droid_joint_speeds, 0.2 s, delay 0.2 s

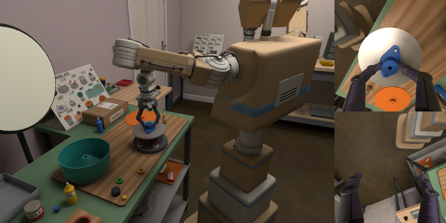R joints -23 137 37 121 -68 38 64, 317 -349 1157, 0 0 -100, 0 100 0, 126, tips 0 -74 146, 0 74 147. L joints 115 55 -127 119 -69 4 38, 327 366 977, 0 0 -100, 37 93 0, 31, tips 0 24 145, 0 -24 146. Torso joints 578. Base. Camera -452 829 1495, 72 -53 -45, -60 -80 -1

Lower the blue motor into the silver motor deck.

[0.00, 0.00, 0.00, 0.00, 0.00, 0.00, 0.00, 0.00, 0.000, 0.000, 0.000, 0.000, 0.000, 0.000, 0.00, 0.00, 0.00, 0.00, 0.00, 0.00, 0.00, 0.70, 0.000, 0.052, 0.011, 0.000, -0.068, 0.014, 0.000, 0.000, 0.000, 0.00]
